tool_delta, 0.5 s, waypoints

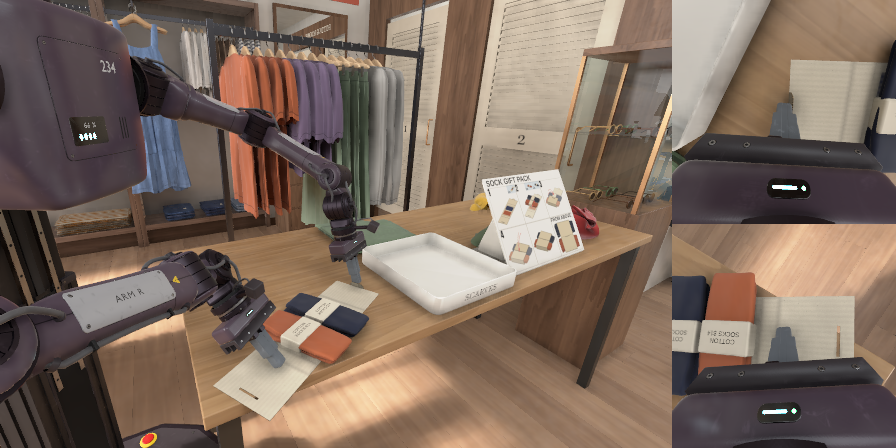R -104 449 485, 59 80 -14, -38 12 -92, 0. L 63 443 785, 25 96 -11, -55 5 -84, 0. Base. Camera 465, 1 34 94, 100 -2 0

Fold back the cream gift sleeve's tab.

R497503505499499499501 L501504499500501500501 B500500500
